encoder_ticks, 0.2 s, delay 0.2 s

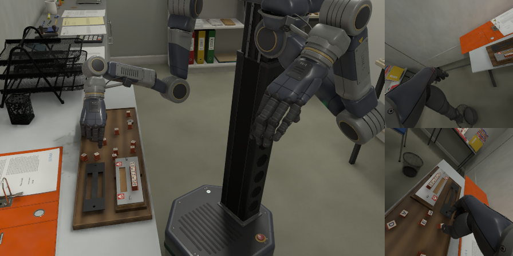R joints -28 23 36 92 20 -95 -68, 483 -110 828, 5 -4 -100, 46 89 -1, 12, tips 15 28 125, 15 65 125, 6 44 74, -10 40 66, -21 39 59. L joints -87 -66 146 114 80 -112 3, 322 430 1111, 0 0 -100, -100 0 0, 96, tips 15 12 123, 21 -106 124, 4 -106 125, -13 -107 122, -28 -104 102. Torso joints 576. Base. Camera 810 773 1461, -53 -66 -54, -79 61 4
1734,2306,2459,3100,2277,971,1279,12,15,28,125,15,65,125,6,44,74,-10,40,66,-21,39,59,1055,1292,3708,3345,2964,774,2082,96,15,12,123,21,-106,124,4,-106,125,-13,-107,122,-28,-104,102,576,0,0,2048

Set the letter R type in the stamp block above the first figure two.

1935,2539,2354,2716,2251,800,853,12,15,28,125,15,65,125,6,44,74,-10,40,65,-21,39,59,1056,1292,3709,3346,2965,773,2082,96,15,12,123,21,-106,124,4,-106,125,-13,-107,122,-28,-104,102,576,0,0,2048
